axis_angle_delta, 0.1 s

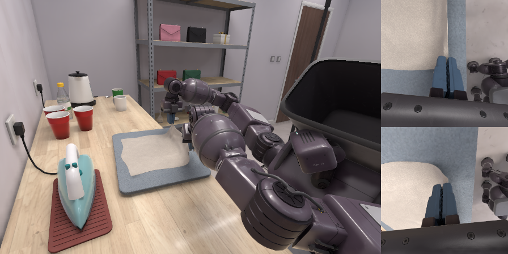R 489 -633 1013, 4 0 -100, -100 8 -4, 2. L 520 -367 1019, -13 -52 -84, -95 31 -4, 2. Camera 878 221 1380, -47 -79 -39, -87 49 5

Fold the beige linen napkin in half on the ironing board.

right position: 3.3 -0.3 3.1; rotation: -0.96 0.28 0.00 2.0; gripper: 0.0
left position: 3.5 -0.4 3.3; rotation: -0.43 0.13 0.89 5.6; gripper: 0.1
